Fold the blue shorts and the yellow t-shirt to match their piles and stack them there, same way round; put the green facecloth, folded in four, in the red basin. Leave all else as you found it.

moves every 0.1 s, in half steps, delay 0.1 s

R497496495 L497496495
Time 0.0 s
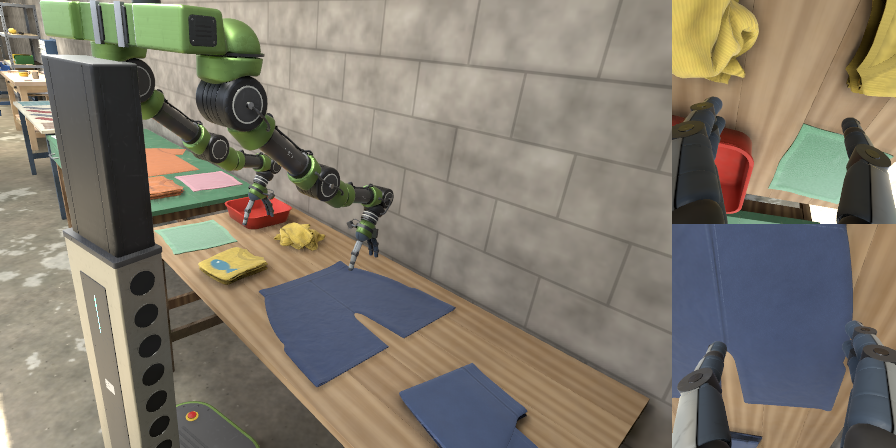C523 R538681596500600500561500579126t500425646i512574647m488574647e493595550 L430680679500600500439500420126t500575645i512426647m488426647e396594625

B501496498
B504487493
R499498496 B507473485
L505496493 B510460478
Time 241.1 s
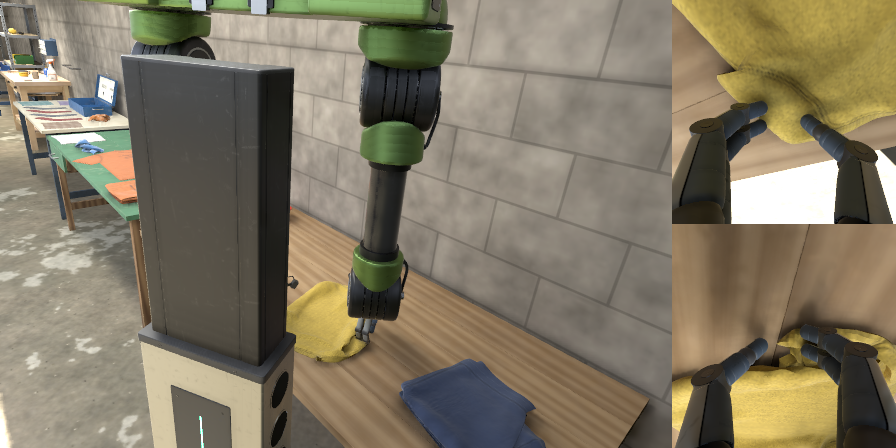C523 R539706522500600500451501413035t500473645i512526647m488526646e525611430 L463704535503600508524507403036t500527645i512474647m488474647e425611476

hold
R500502498 L500502500
R500504498
L500504500
R500504500 L500504498
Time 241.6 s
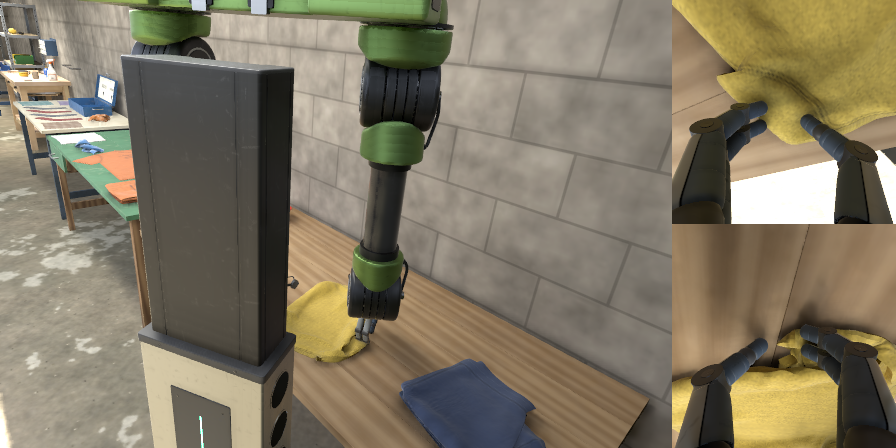C523 R539706522500600500451501413035t500473645i512526647m488526646e525611430 L464704535503600508523507403036t500527645i512474647m488474647e425611477

R500506500 L498506498
hold
R498506498 L498506498
R498506498
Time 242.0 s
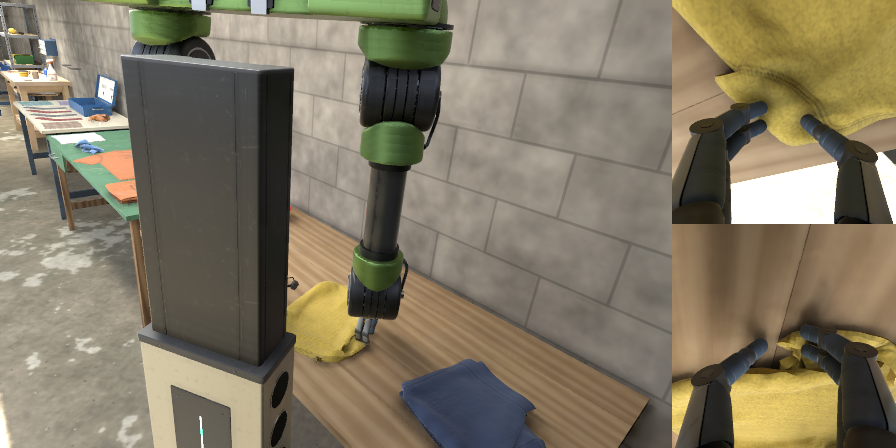C523 R539707522500600500451501413035t500473645i512526647m488526646e525611430 L464705535503600508523507403036t500527645i512474647m488474647e425611477

L500504500
Rm500501501 L500504500
R500504498500500500500t500504499i500497499m500498500 L500504500
Rt500503500i500497500m500498501 L500506500
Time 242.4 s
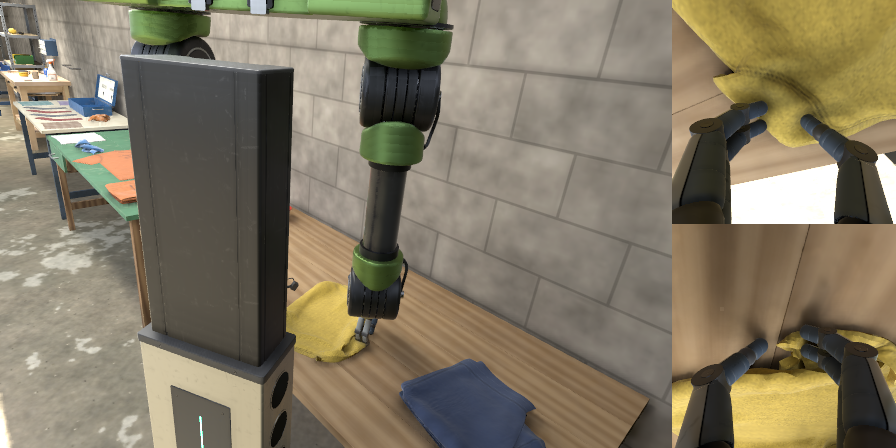C523 R539707522500600500451500413035t500473645i512526647m488526646e525611431 L464706535503600508523507403036t500527645i512474647m488474647e425611478

Rt500505499i500496499m500497500
Rt500512496i500490498m500491498
Rt500502500i500499500m500499500 L500502498
Rt500506498i500495499m500495499
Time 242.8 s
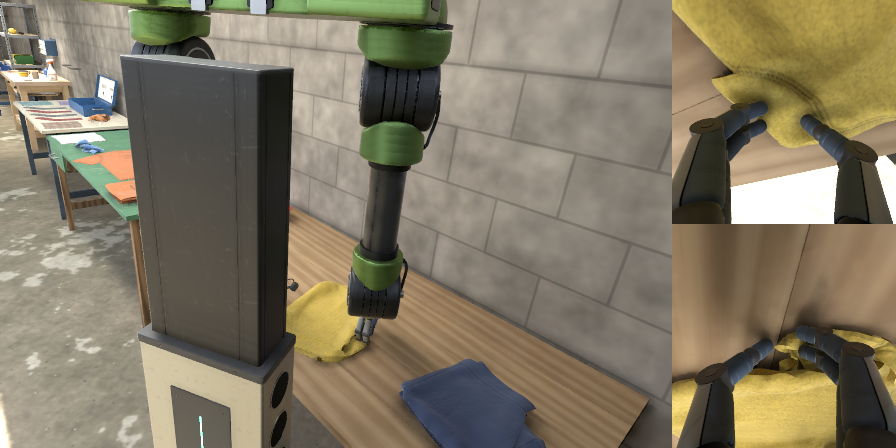C523 R539708522500600500451500413021t500482643i512519645m488521645e525611431 L464707536503600508523507403036t500527645i512474647m488474647e425611478

R500502498t500509497i500492498m500492499
Rt500513495i500489497m500490498
Rt500513495i500489497m500489497
R500502498t500507499i500494499m500493499 L500502498
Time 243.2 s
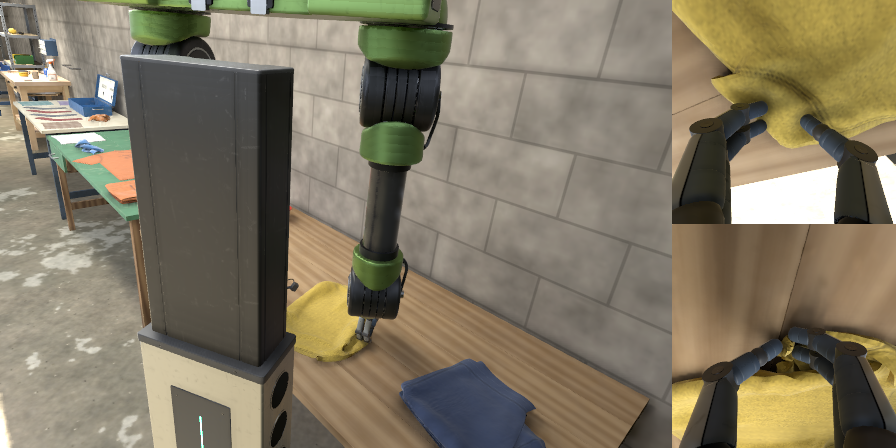C523 R539708522500600500451500413004t500491640i512512643m488514643e525611431 L464707535503600508523507403036t500527645i512474647m488474647e425611478

R498502498t500500502i500499501m500498501
R498502498t500496504i500502502m500501502 Lt500500501
R498504498t500496503
Rt500496503i500502502m500502502
Rt500497502i500502502m500503502 L500504500
Rt500497501i500503501 Lt500501500
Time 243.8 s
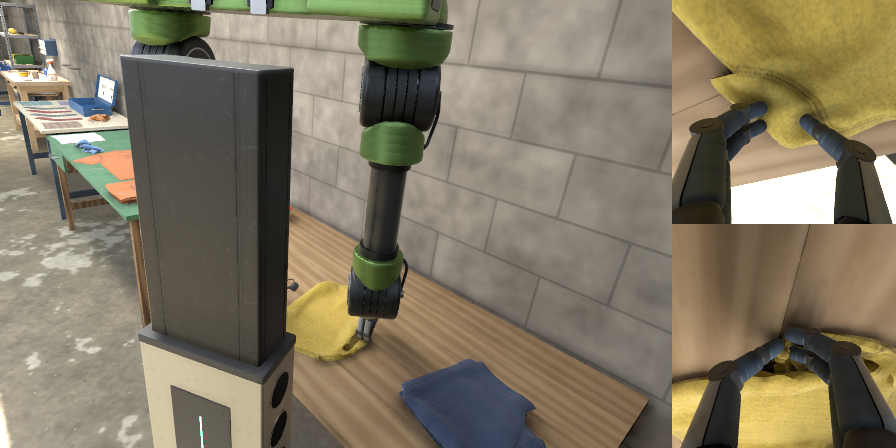C523 R539708522500600500451500413002t500490644i512509644m488511644e525611431 L464707535503600508523507403035t500526646i512474647m488474647e425611478

R500504498t500497500i500504501m500504502 L500502500t500502500
Rt500494501i500507502m500506503
Rt500493502i500508502m500507503
Rt500494501m500507503
R499504496t500495501i500507502m500508503
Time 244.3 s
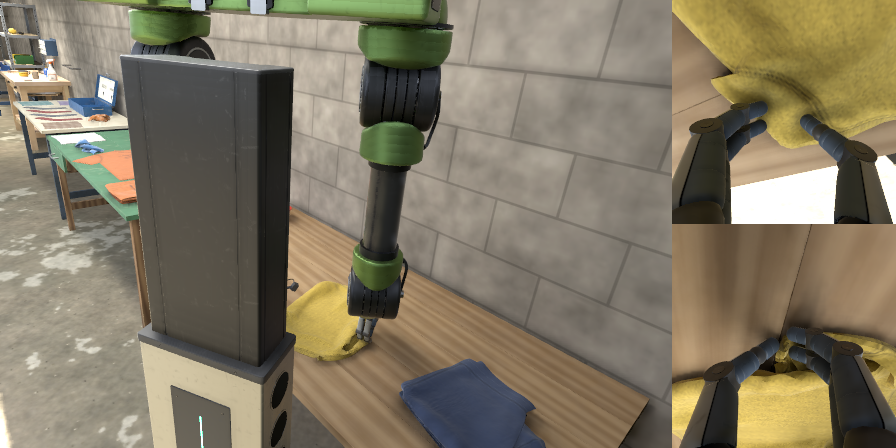C523 R539708523500600501451500413010t500485645i512513645m488512644e525611431 L464707535503600508523507403036t500527645i512474647m488474647e426611478

Rt500497501i500505502m500506503 L498504498
Rm500507503
R499504494t500502499i500501500m500502501 L498502498
Rt500507498i500496499m500498500
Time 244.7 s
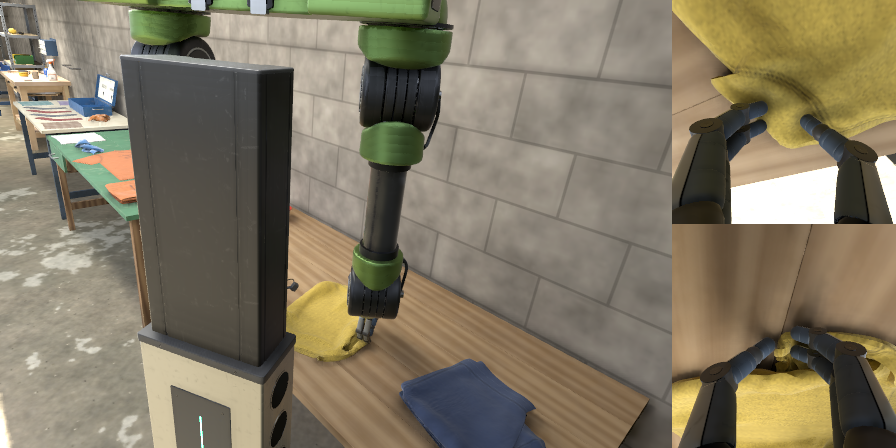C523 R539708523500600501451501413016t500481646i512516646m488514645e525611431 L464707535503600508523507403036t500527645i512474647m488474647e425611478

Rt500511496i500493498m500495499
Rt500515493i500489496m500491497
Rt500518491i500486494m500487495
Rt500513494i500489496m500489496 Lt500502501
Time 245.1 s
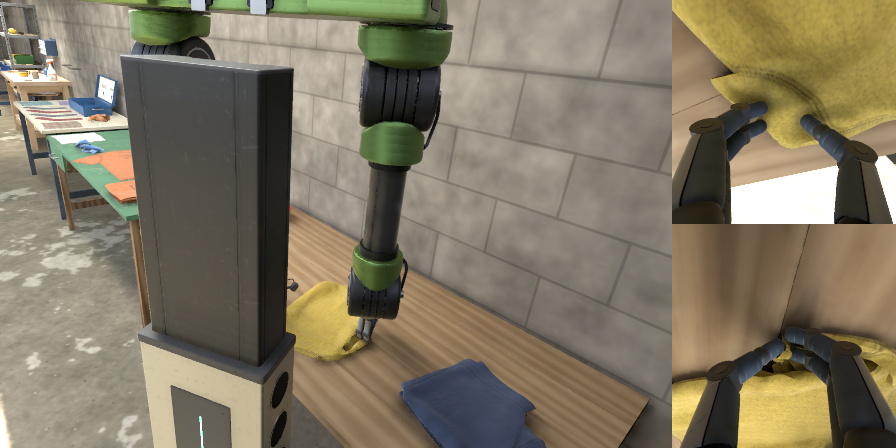C523 R539708522500600500451500413000t500493641i512508643m488508643e525612431 L464707535503600508523507403036t500527645i512474647m488474647e425611478

R500502500t500510496i500492498m500491497 L500504498
Rt500508497i500493498
R500504498t500507497i500494498m500492498 L500502498
R500504498t500505498i500496499m500494499
Rt500503499i500498499m500496499
Rt500502500i500499500m500497500
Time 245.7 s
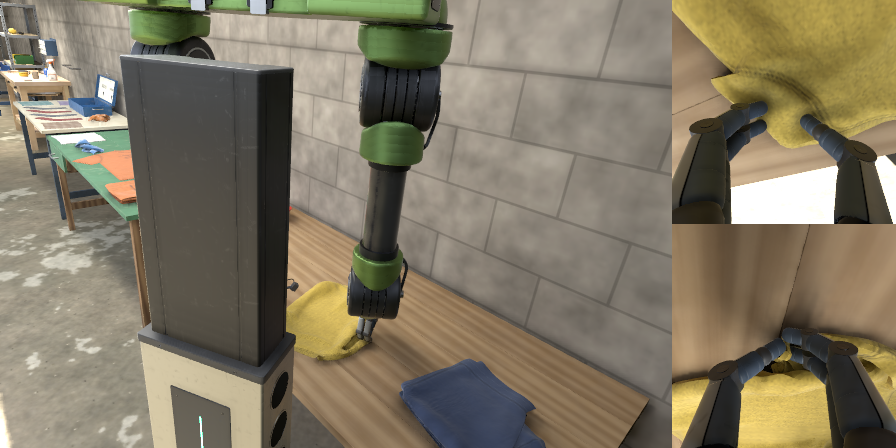C523 R539708522500600500451500413000t500493642i512507644m488508644e525611431 L464707535503600508523507403036t500527646i512474647m488474647e425611478

Rt500503499i500498499m500496499
Rt500507497i500495498m500493498 L500504498
R500504498t500510496i500492497m500491497
R500502498t500516492i500487494m500486494
Rt500518490i500486493m500484493 L500502498
R500504498t500519489i500484492m500483492
Rm500482492
Lt500501500
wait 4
L498502500
hold
hold
Lt500501501
hold
hold
R503494496500502500500 L500504498
R505482493500504500500
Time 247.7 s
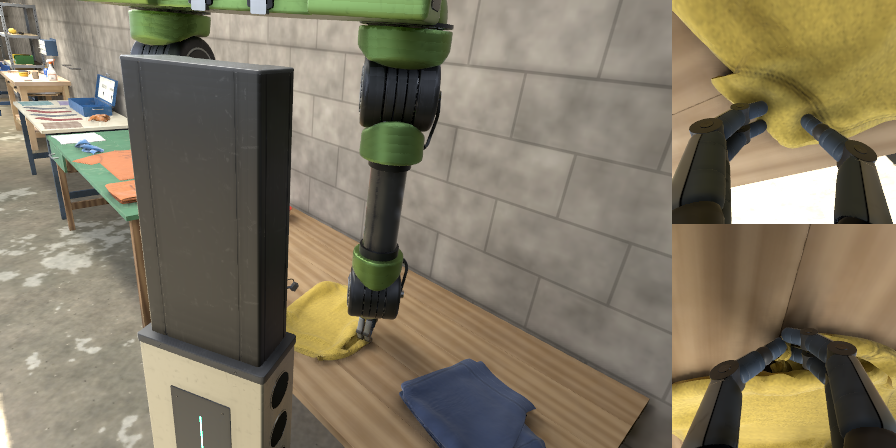C523 R539708522500600500451500413000t500494642i512506644m488507644e525611431 L464707536503600508523507403036t500528646i512474647m488474647e425611478

R510466489498508500500t500519488
R513452484498512500500i500484492
R515448480500518500500
R518452474500524500500
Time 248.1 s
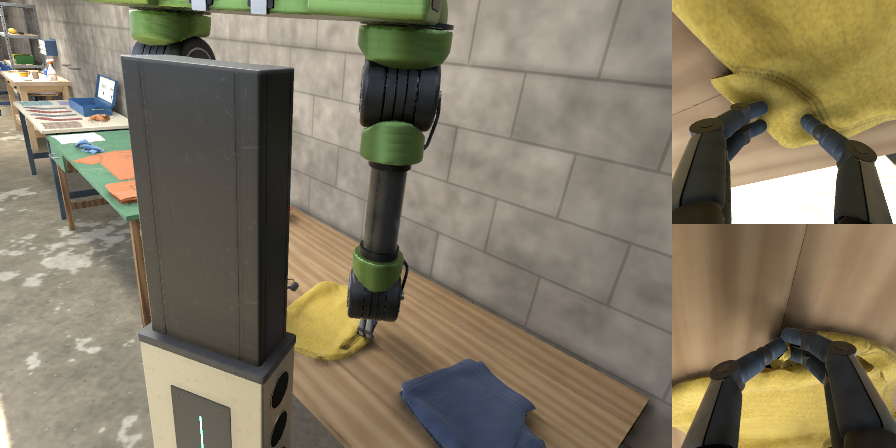C523 R540704521500600500448500415000t500494642i512506644m488507644e525611429 L464707535503600508523507403036t500527646i512474647m488474647e425611478

R521460471500530500500
R521466469500534500500 Lt500501500
R521472467500536500500
R519478467500538498500
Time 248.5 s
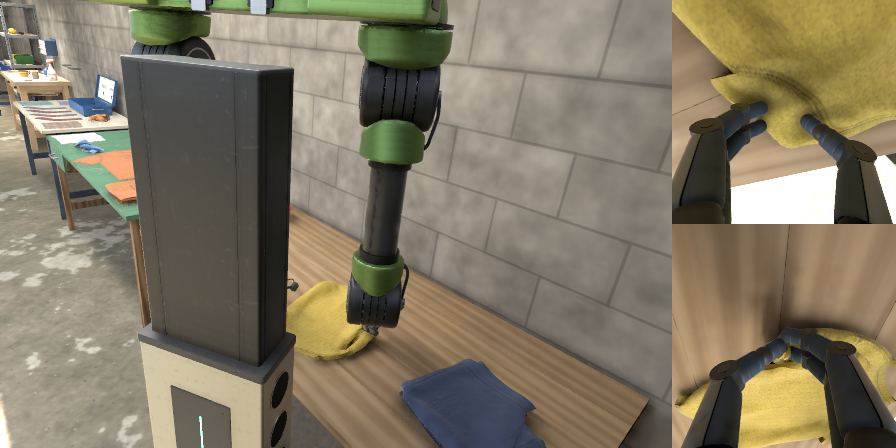C523 R543698518500600500438500421000t500494642i512506644m488507644e524611423 L464707535503600508523507403036t500527646i512474647m488474647e425611478

R519486467498538498500
R517492468498538498500
R515498470500538500500
R513502468500536500500 Li500500501
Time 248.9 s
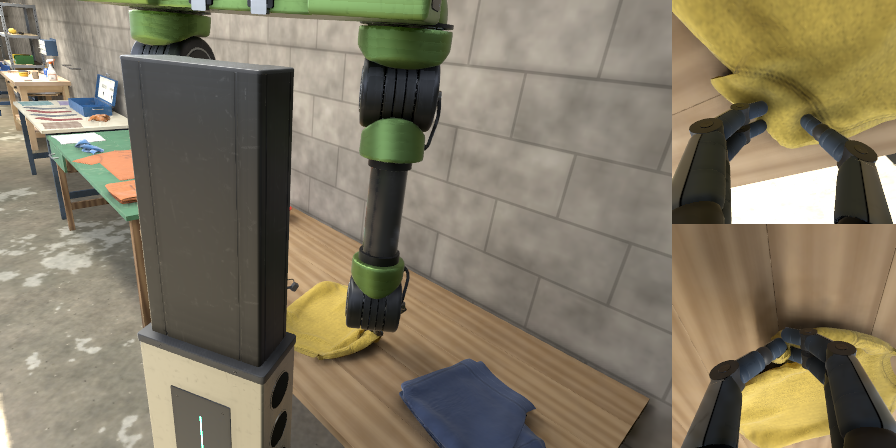C523 R546695513500600500422500437000t500494642i512506644m488507644e524611420 L464707535503600508523507403036t500527645i512474647m488474647e425611478

R511508467500536500500
R511512467500536500500
R509514471500534500500
R506516475500530498500
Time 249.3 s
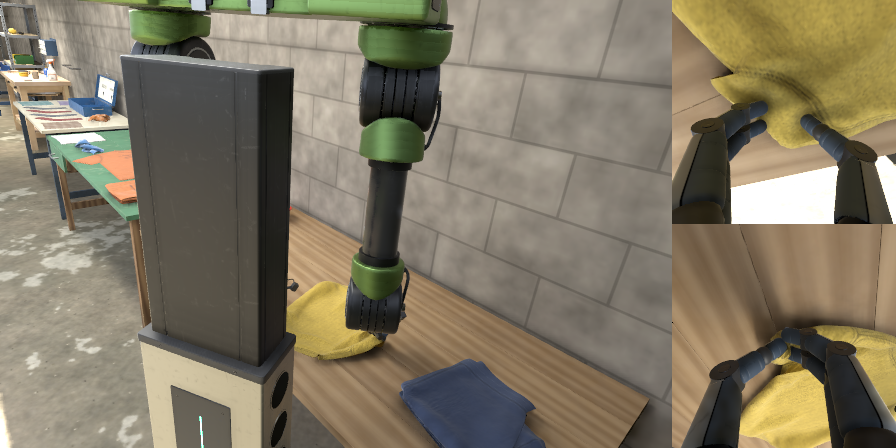C523 R548695508500600500413500451000t500494642i512506644m488507644e524611419 L464707535503600508523507403036t500527645i512474647m488474647e426611478

R503514478498524498500
R502512484498518500500 Li500500499
hold
hold
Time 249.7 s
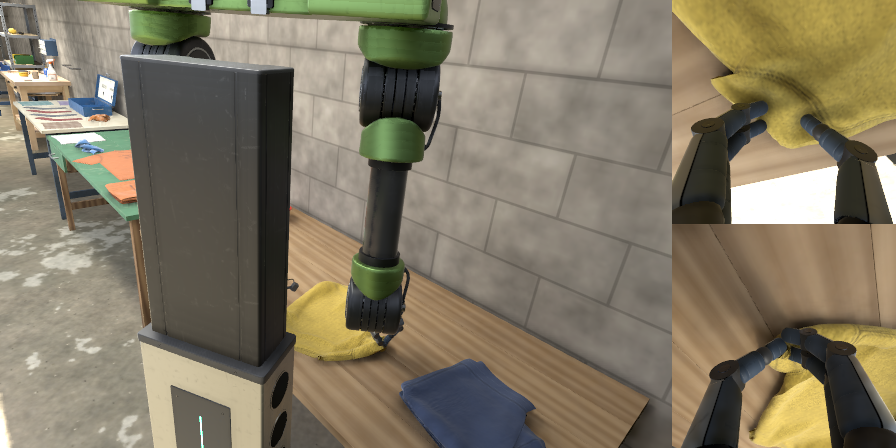C523 R549698504500600500406500466000t500494642i512506644m488507644e524611419 L464707535503600508523507403036t500527645i512474647m488474647e425611478

R499502496500502500500 Li500499500
hold
hold
hold
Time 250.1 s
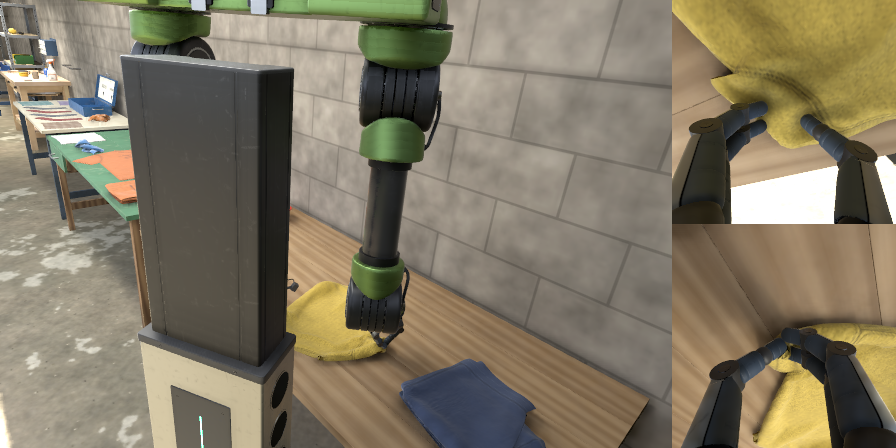C523 R549699504500600499405500469000t500494642i512506644m488507644e524611419 L464707535503600508523507403036t500527645i512474646m488474647e425611478

R503508494510502502500
R506516489520502503500
R509526481532504505500
R510530477538504506500
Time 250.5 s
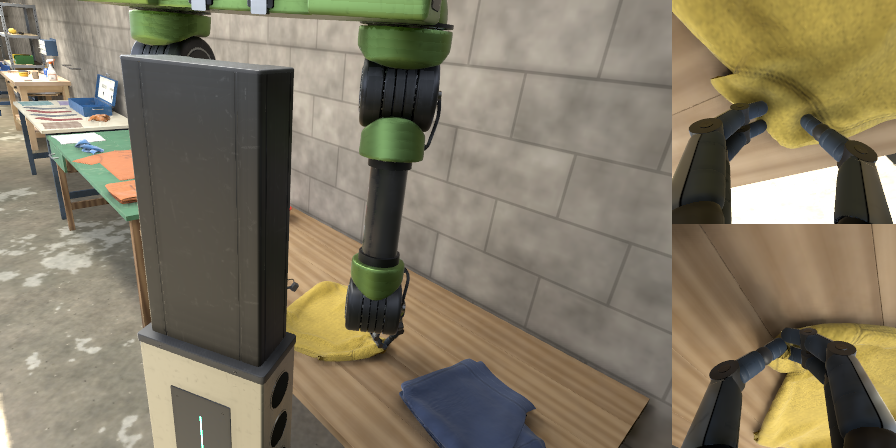C523 R549700504500600503405500469000t500494642i512506644m488507644e523610417 L464707535503600508523507403036t500527645i512474646m488474647e426611478

R510532477538504506500
R507528479534504505500
R504520484524502504500
hold
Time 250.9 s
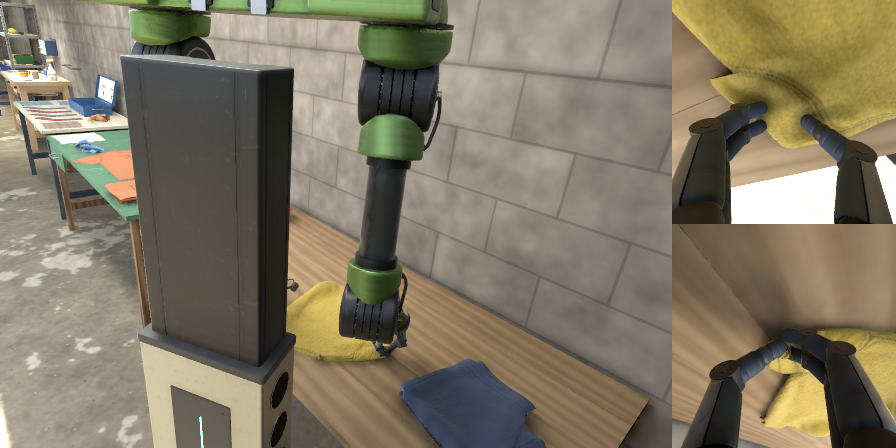C523 R551704501497598522404503471000t500494642i512506644m488507644e521609410 L464707535503600508523507403036t500527645i512474646m488474647e426611478

R501504496508500501500
Li500500501
hold
hold
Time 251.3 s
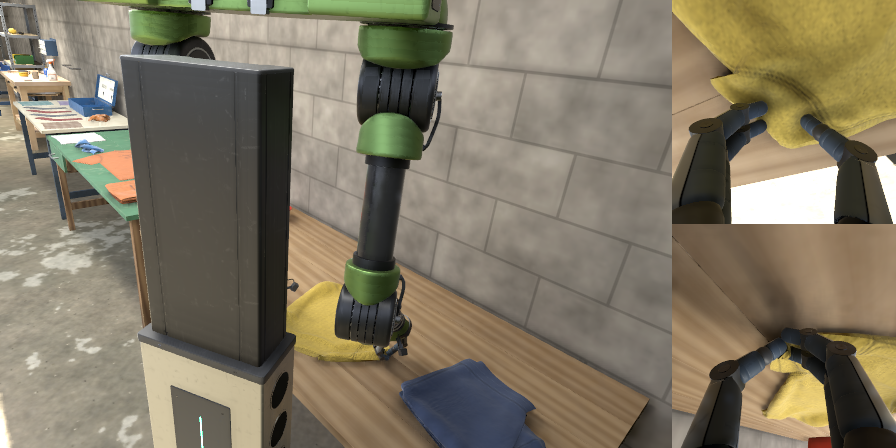C523 R551706500496596528404504472000t500494642i512506644m488507644e519608408 L464707535503600508523507403036t500527645i512474647m488474647e426611478

hold
R500500498 Lt500499500i500502500m500502500
Rt500515492i500488495m500486494 Lt500496499i500504499m500503499
R501500496t500502499i500500499m500498499 L498502498t500490497i500509497m500507498
R501498494t500491503i500508502m500507502 Lt500485495i500512496m500511497
R501496494t500482504i500517503m500516502 L499500496t500488497
